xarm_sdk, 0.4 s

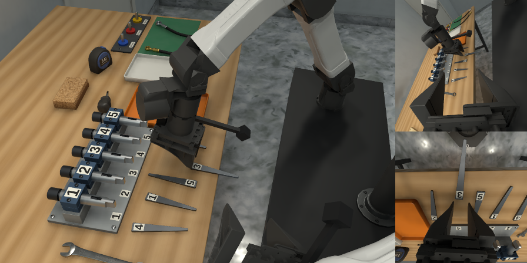R 352 -30 34, 17 1 -98, 0 100 1, 32. L 194 194 209, 48 -76 -44, -84 -24 -49, 75. Camera 195 478 662, 19 -68 -71, -96 -29 1
right.set_servo_cartesian([351.7, -30.1, 34.3, 179.5, 10.0, 179.7])
right.set_gripper_position(363)
left.set_servo_cartesian([194.1, 193.5, 208.9, -132.3, -48.9, -113.5])
left.set_gripper_position(850)

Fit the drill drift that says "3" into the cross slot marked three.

right.set_servo_cartesian([339.2, -33.1, 30.8, 180.5, -5.3, 179.4])
